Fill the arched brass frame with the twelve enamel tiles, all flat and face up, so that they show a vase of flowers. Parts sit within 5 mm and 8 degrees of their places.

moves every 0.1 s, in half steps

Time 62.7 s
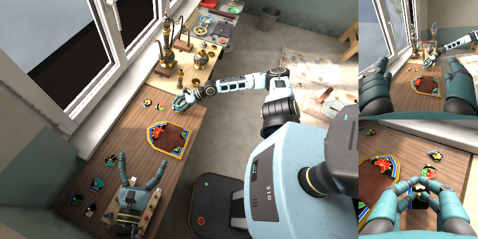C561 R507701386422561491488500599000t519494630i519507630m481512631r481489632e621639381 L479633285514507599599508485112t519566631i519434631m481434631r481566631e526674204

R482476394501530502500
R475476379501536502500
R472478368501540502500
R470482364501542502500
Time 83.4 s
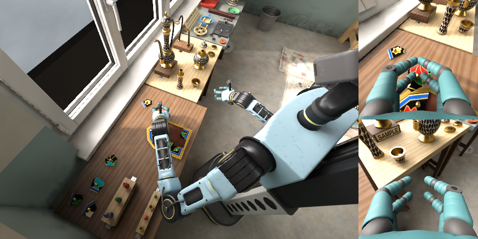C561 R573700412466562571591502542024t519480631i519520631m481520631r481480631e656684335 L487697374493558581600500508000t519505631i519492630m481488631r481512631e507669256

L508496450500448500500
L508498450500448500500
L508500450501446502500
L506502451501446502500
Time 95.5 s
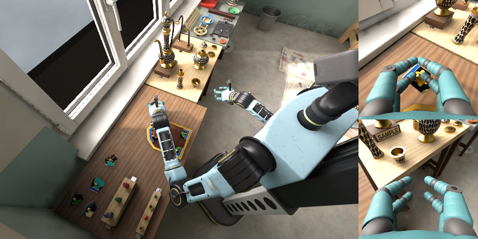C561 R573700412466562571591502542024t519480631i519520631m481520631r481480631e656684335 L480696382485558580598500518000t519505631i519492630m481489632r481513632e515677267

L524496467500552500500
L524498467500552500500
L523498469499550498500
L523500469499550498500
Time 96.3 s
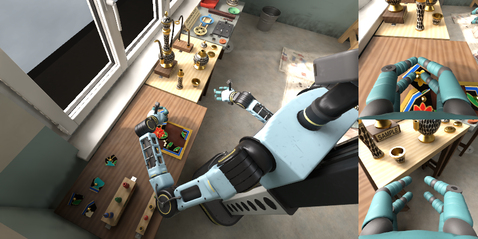C561 R573700412466562571591502542024t519480631i519520631m481520631r481480631e656684335 L489696372532558575592499462000t519505631i519492630m481489632r481513632e503667260

L525502468500550500500
L525502468500550500500
L525502468500552500500
L525502468499552498500
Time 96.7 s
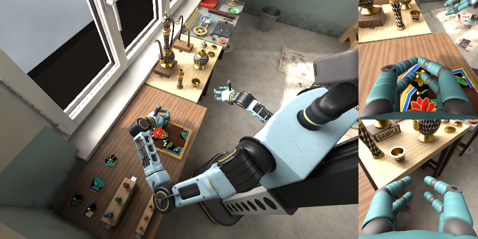C561 R573700412466562571591501542024t519480631i519520631m481520631r481480631e656684335 L494697366551558563578499437000t519505631i519492630m481489632r481513632e501666263

L526504470499552498500
L526504470499550498500
L526506470500550500500
L526506470500548500500
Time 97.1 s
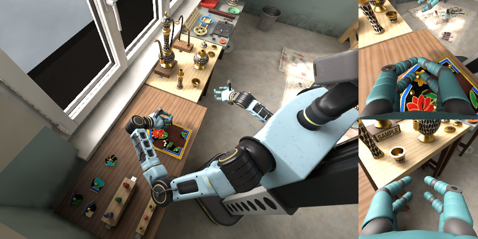C561 R573700412466562571591501542024t519480631i519520631m481520631r481480631e656684335 L498698361567557546557499418000t519505631i519492630m481489632r481513632e499665268

L524508471500546500500
L522518476500538500500i500504499
L517528483500530500500
L510534489498518501500
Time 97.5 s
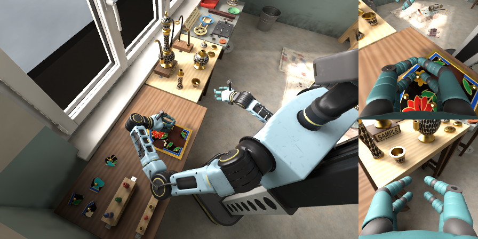C561 R573700412466562571591501542024t519480631i519520631m481520631r481480631e656684335 L501702357576557532539499408000t519505631i519492631m481489632r481513632e498664273

L506532495
L505522496
hold
L502502499500500500500
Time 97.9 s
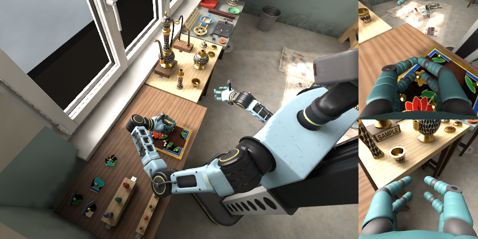C561 R573700412466562571591502542024t519480631i519520631m481520631r481480631e656684335 L502705357576557529537499407000t519505631i519492631m481489632r481513632e498665275

hold
hold
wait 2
L503500501497502499500
L502504504496504497500
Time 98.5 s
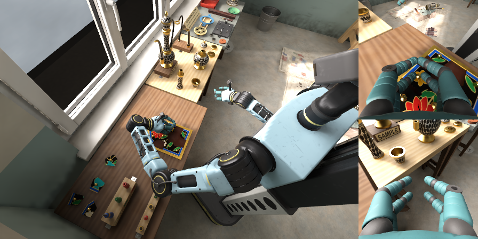C561 R573700412466562571591501542024t519480631i519520631m481520631r481480631e656684335 L502705357577557529537498407000t519505631i519492631m481489632r481513632e498665275

L502506504
L501508502
L498506501
L496504502
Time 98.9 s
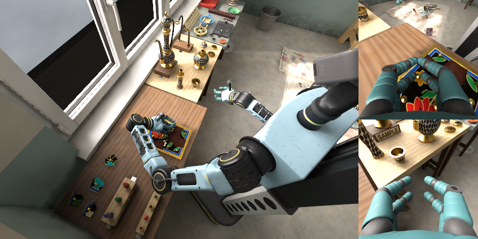C561 R573700412466562571591502542024t519480631i519520631m481520631r481480631e656684335 L501707357578557527535497406000t519505631i519492631m481489632r481513632e498665278

L493502503
L494502505
L495502504
L499502503
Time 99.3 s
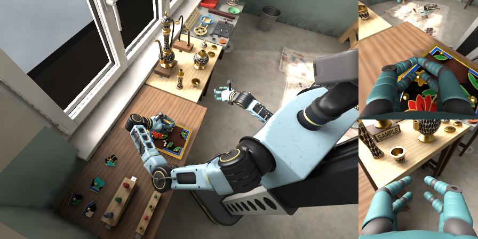C561 R573700412466562571591501542024t519480631i519520631m481520631r481480631e656684335 L500708358578556527535496406000t519505631i519492631m481490631r481513632e498665279

hold
hold
Li500503498
L502500499
hold
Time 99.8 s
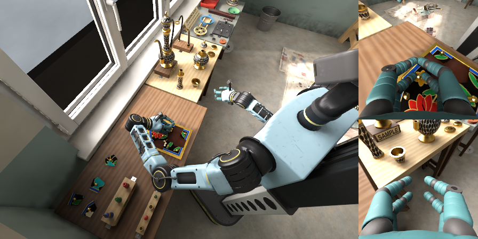C561 R573700412466562571591501542024t519480631i519520631m481520631r481480631e656684335 L500708358578557527535496406000t519505631i519492630m481490631r481514632e498664280

hold
Lt500500499i500501499m500505498r500494497
Lt500508500i500494500m500498499r500500498
Lt500516501i500487501m500490500r500506499
Lt500517501i500485501m500487500r500508500
Lm500487500r500508500
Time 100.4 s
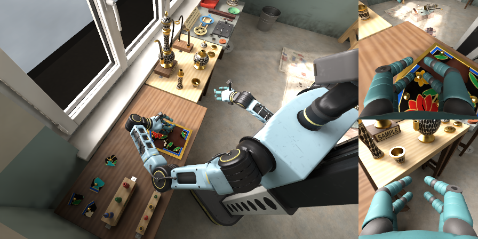C561 R573700412466562571591502542024t519480631i519520631m481520631r481480631e656684335 L500708358578557527535497406024t519521631i519481631m481483631r481519631e498665280

Lm500488500r500505500
Lt500501500i500498500m500491500r500502500
Lm500493501
Lt500499500
L503498501
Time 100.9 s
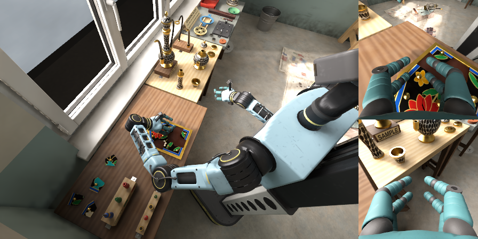C561 R573700412466562571591502542024t519480631i519520631m481520631r481480631e656684335 L500708358578557527535497406030t519523631i519477631m481475631r481523631e498665280

L503490501
L503476501m500498501
L494456492499498503500m500501500
L478440477498492505500m500504500
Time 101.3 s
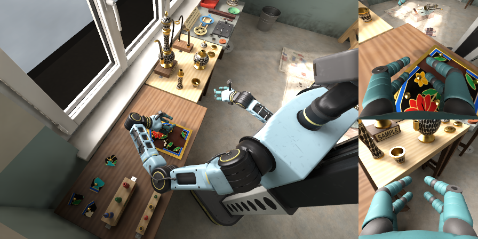C561 R573700412466562571591502542024t519480631i519520631m481520631r481480631e656684335 L499704358577557527536497407030t519523631i519477631m481473631r481523631e498664279

L456438457497482508500
L431450433496470511500
L415464416495462513500m500502500
L404474408493458514500
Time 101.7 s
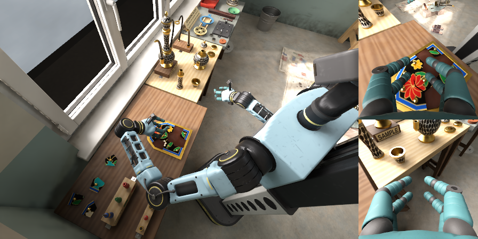C561 R573700412466562571591502542024t519480631i519520631m481520631r481480631e656684335 L490697349570562537548497413030t519523631i519477631m481477631r481523631e495660266

L402478407492456515500
L400482408491456513500
L400486408491456513500
L400492408489456514500
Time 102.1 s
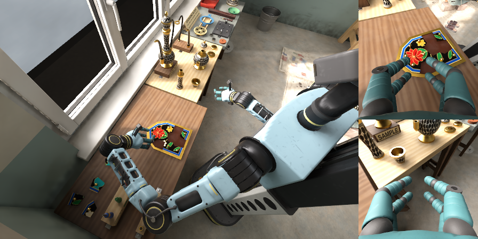C561 R573700412466562571591502542024t519480631i519520631m481520631r481480631e656684335 L471694333552569550571498430030t519523631i519477631m481477631r481523631e494653250

L400496408488456512500e504448437
L400500408488456512500
L398502409487456510500
L398506409485456511500
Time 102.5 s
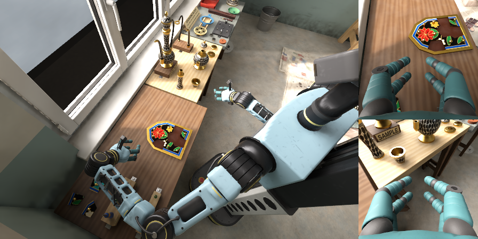C561 R573700412466562571591502542024t519480631i519520631m481520631r481480631e656684335 L454694318534575556586499450030t519523631i519477631m481477631r481523631e495645241

L399510410485456509500
L399514410485456509500
L399518410485456507500
L399522410485454505500
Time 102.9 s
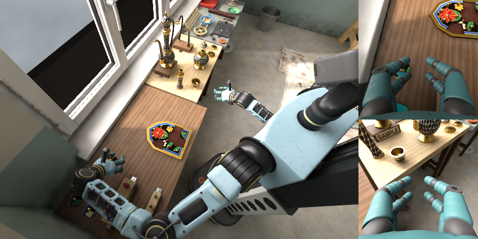C561 R573700412466562571591502542024t519480631i519520631m481520631r481480631e656684335 L438696305519580556595499469030t519523631i519477631m481477631r481523631e495642239

L401524411485456505500
L406526416485458505500
L416528424486464504500
L429530438488468503500
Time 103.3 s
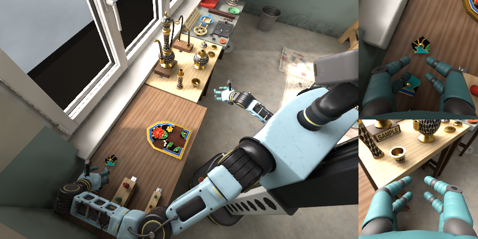C561 R573700412466562571591502542024t519480631i519520631m481520631r481480631e656684335 L421701290503585553600500494030t519523631i519477631m481477631r481523631e493641242

L449530453492476502500
L469530470494484501500
L484524485
hold
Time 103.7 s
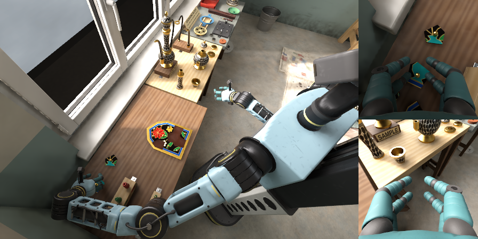C561 R573700412466562571591501542024t519480631i519520631m481520631r481480631e656684335 L415705285499586550600500503030t519523631i519477631m481477631r481523631e490642247

hold
hold
hold
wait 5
L504498500
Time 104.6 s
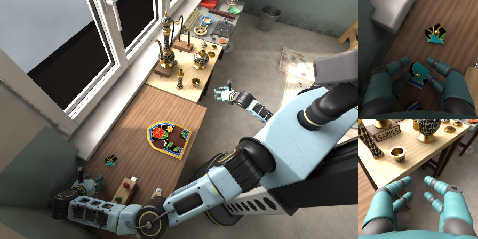C561 R573700412466562571591501542024t519480631i519520631m481520631r481480631e656684335 L415706285498587550600500503030t519523631i519477631m481477631r481523631e490643248

hold
hold
hold
L504508498t500494500i500505500m500505500r500495500
L505518496
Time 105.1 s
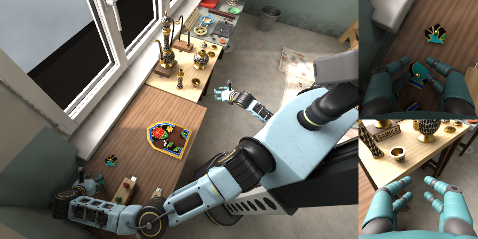C561 R573700412466562571591501542024t519480631i519520631m481520631r481480631e656684335 L415706285498587550600500503028t519522631i519477631m481478631r481522631e490643248

L505522496t500494500i500505500m500505500r500495500
L504518498t500494500i500505500m500505500r500495500
L504512498t500494500i500505500m500505500r500495500
Lt500494500i500505500m500505500r500495500
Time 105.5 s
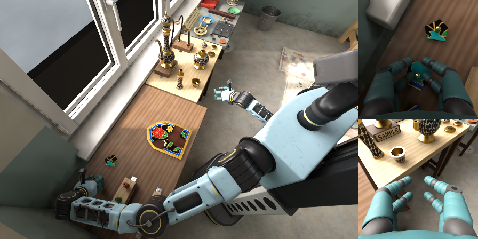C561 R573700412466562571591501542024t519480631i519520631m481520631r481480631e656684335 L415710284498587550600500503014t519514631i519484631m481484631r481516631e490644249

Lt500494500i500505500m500505500r500495500
Lt500494500i500505500m500505500r500495500
Lt500494500i500505500m500501500r500495500
L503500501i500505500r500499500
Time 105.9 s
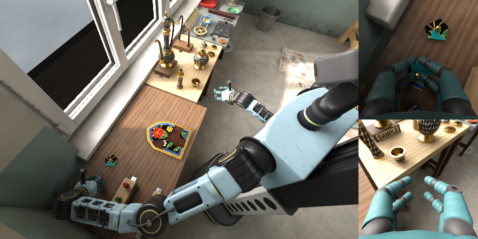C561 R573700412466562571591502542024t519480631i519520631m481520631r481480631e656684335 L415710284498587550600500503001t519506631i519489631m481486632r481512632e490644249

Li500505500
Li500505500
Lt500497499i500502499m500504499r500497499
Lt500495498i500505498m500507498r500493498
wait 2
L502498499
L502494499
L503488501
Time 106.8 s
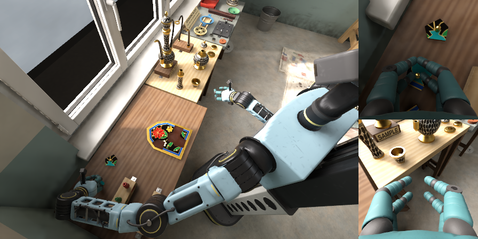C561 R573700412466562571591502542024t519480631i519520631m481520631r481480631e656684335 L415710284498587550600500503000t519504631i519491632m481487631r481511631e490644250

L503480501
L503472501
L504468498
L504468498
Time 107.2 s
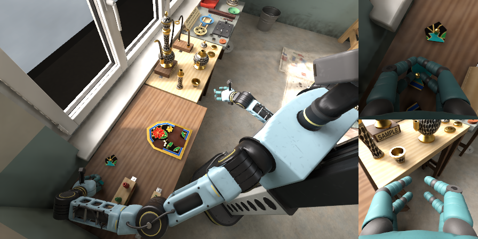C561 R573700412466562571591501542024t519480631i519520631m481520631r481480631e656684335 L415707285498587550600500503000t519504631i519491632m481487632r481511632e490643248

L504472498t500497498
L504480500i500504497
hold
Li500504498
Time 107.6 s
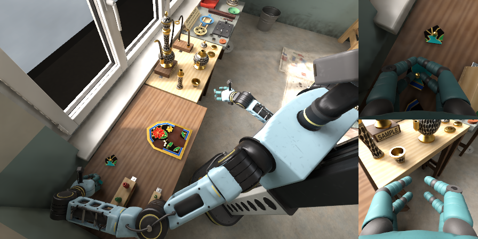C561 R573700412466562571591501542024t519480631i519520631m481520631r481480631e656684335 L415703284498587550600500503000t519504631i519491631m481487632r481511632e491642246

hold
hold
L510484502500496500500t500498499e506486480
L519472509500492500500i500504498
L538460520500484500500e530476436
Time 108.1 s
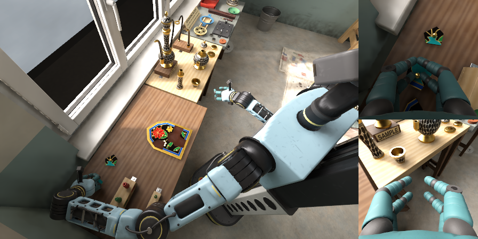C561 R573700412466562571591501542024t519480631i519520631m481520631r481480631e656684335 L415702285498587550600500504000t519504631i519491631m481487632r481511632e491640243

L555452532500478500500e546490428
L572444541500470500500
L587436545500462500500
L598434549500454500500
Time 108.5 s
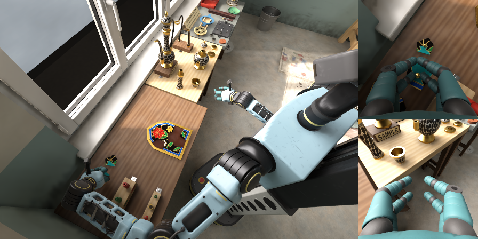C561 R573700412466562571591501542024t519480631i519520631m481520631r481480631e656684335 L425694291490587548598500520000t519504631i519491631m481487632r481511632e500640232

L603442551503450501500
L604458553503450501500
L605472555503450501500
L606486557502452499500e541514479
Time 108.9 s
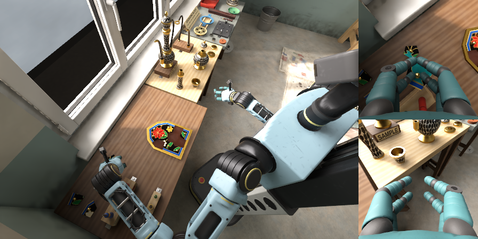C561 R573700412466562571591501542024t519480631i519520631m481520631r481480631e656684335 L441687299476587544589501546000t519504631i519491630m481487632r481511632e511645224

L607494558502452499500
L607506558502452499500t500498499
L607514558502450499500
L607520558502450499500
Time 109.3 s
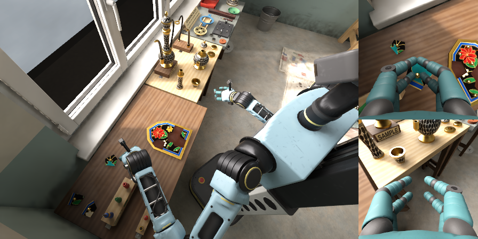C561 R573700412466562571591501542024t519480631i519520631m481520631r481480631e656684335 L458687309465587535573501569000t519504631i519491630m481487632r481511632e515646223

L608522558502450499500i500503499e467504524
L608524558502450499500e452508538
L607524554502450499500e457538560
L604524553502450499500e488588583
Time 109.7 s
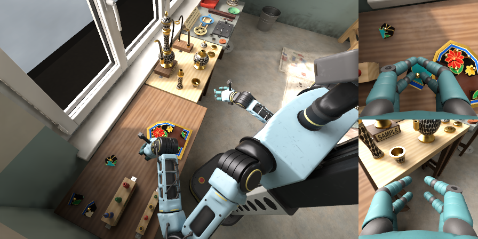C561 R573700412466562571591501542024t519480631i519520631m481520631r481480631e656684335 L473691317457587526554501584000t519504631i519491631m481487632r481511632e508649229

L604524553502450499500e528632604
L608524558502452499500e568650623
L612524560502452499500e599646633
L612522560502454499500e614622632
